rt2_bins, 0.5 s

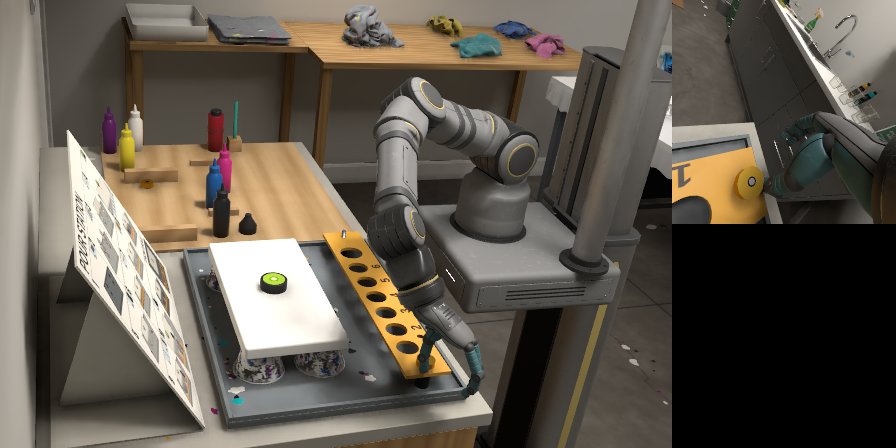R 326 443 61, 0 0 -100, -61 79 0, 57, tips 9 6 104, 18 76 105, 4 76 106. Base. Camera 776 1263 741, -27 -85 -45, -96 26 10

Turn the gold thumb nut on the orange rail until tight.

0 128 128 128 128 128 128 45 131 126 128 128 128 128 128 128 128 128 128 128
